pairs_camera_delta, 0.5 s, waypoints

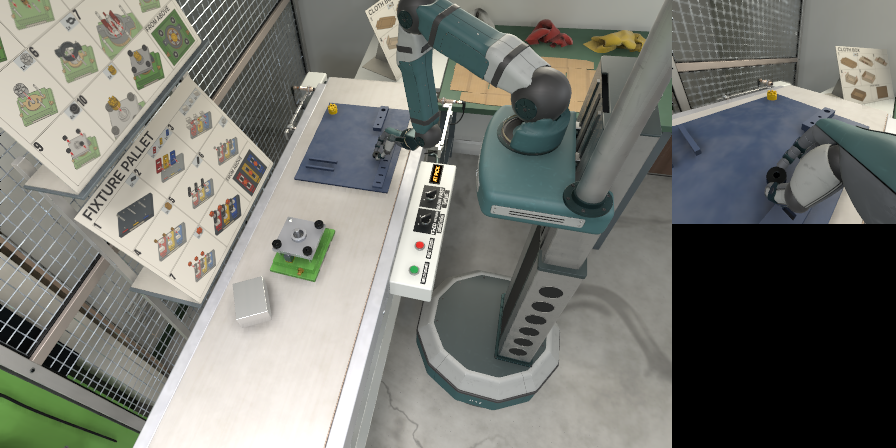R 139 -236 1481, -51 56 66, -8 -79 60, 10, tips 15 30 124, 16 65 125, 7 44 68. Base. Camera 1077, -12 -60 -79

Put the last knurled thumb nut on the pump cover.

position x=-29 y=-5 z=-51 rotation rx=-0.6 ry=-2.6 rz=-3.4 grip=-10 thumb thumb_x=+1 thumb_y=+12 thumb_z=-3 index index_x=+1 index_y=-11 index_z=-3 middle middle_x=+0 middle_y=+0 middle_z=-4 | base forward=+0 left=+0 turn_left=+0.0
